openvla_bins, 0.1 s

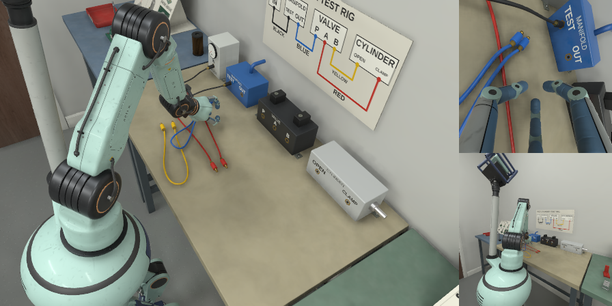R -59 -154 1345, 45 2 89, 89 -3 -45, 29, tips 0 -23 147, 20 11 147, -20 11 147. Base. Camera 924, 2 -68 -73

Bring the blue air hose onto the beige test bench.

128 128 128 128 128 128 53 128 128 128 128 128 128 128 128 128 128 128 128
